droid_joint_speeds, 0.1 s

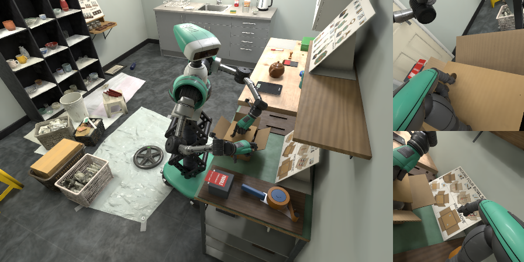R joints -10 46 55 107 98 -89 -47, 420 -474 1089, 29 20 -94, 74 58 35, 96, tips 15 -12 123, 24 105 125, 6 106 125, -10 40 66, -21 39 60. L joints 82 -4 -88 69 112 -76 -73, 396 -184 968, -2 1 -100, 78 63 -1, 67, tips 15 9 124, 15 -103 125, 6 -44 67, -10 -41 60, -21 -40 54. Torso joints 322. Base. Camera 360 -1239 1930, -17 72 -67, 98 20 -4

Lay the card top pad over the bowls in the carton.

[0.00, 0.00, 0.00, -0.01, 0.00, 0.00, -0.01, 0.00, 0.000, 0.000, 0.000, 0.000, 0.000, 0.000, 0.000, 0.000, 0.000, 0.000, 0.000, 0.000, 0.000, 0.000, 0.000, -0.13, -0.03, -0.07, -0.11, -0.10, 0.08, -0.06, 0.45, 0.000, 0.000, 0.000, 0.000, 0.000, 0.000, 0.000, 0.000, 0.000, 0.000, 0.000, 0.000, 0.000, 0.000, 0.000, 0.000, 0.000, 0.000, 0.00]
